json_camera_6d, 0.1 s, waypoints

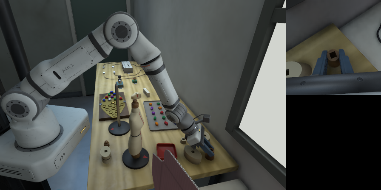R 284 234 684, 67 73 12, -34 44 -83, 23. Base. Camera 562, 1 -88 -47
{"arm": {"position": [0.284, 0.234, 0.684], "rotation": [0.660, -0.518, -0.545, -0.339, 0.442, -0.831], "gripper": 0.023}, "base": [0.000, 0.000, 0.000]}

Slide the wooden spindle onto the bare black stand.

{"arm": {"position": [0.270, 0.189, 0.667], "rotation": [0.649, -0.527, -0.549, -0.347, 0.437, -0.830], "gripper": 0.014}, "base": [0.000, 0.000, 0.000]}
